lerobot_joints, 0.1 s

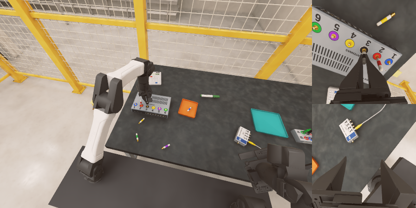R joints 3 -56 144 63 104 -116, 237 -370 184, 49 -21 -85, -81 -48 -35, 75. L joints 12 49 55 76 90 47, 484 176 88, 0 1 -100, -56 83 0, 7. Camera 27 17 699, 59 14 -79, 22 -98 0
{"right_j1.pos": 3.1, "right_j2.pos": -56.4, "right_j3.pos": 144.4, "right_j4.pos": 62.5, "right_j5.pos": 103.8, "right_j6.pos": -116.4, "right_grip.pos": 100, "left_j1.pos": 12.2, "left_j2.pos": 48.8, "left_j3.pos": 55.4, "left_j4.pos": 75.8, "left_j5.pos": 90.3, "left_j6.pos": 46.6, "left_grip.pos": 10}

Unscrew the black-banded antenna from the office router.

{"right_j1.pos": 3.1, "right_j2.pos": -56.4, "right_j3.pos": 144.4, "right_j4.pos": 62.5, "right_j5.pos": 103.8, "right_j6.pos": -116.4, "right_grip.pos": 100, "left_j1.pos": 11.0, "left_j2.pos": 44.5, "left_j3.pos": 62.9, "left_j4.pos": 72.9, "left_j5.pos": 90.3, "left_j6.pos": 70.3, "left_grip.pos": 0}
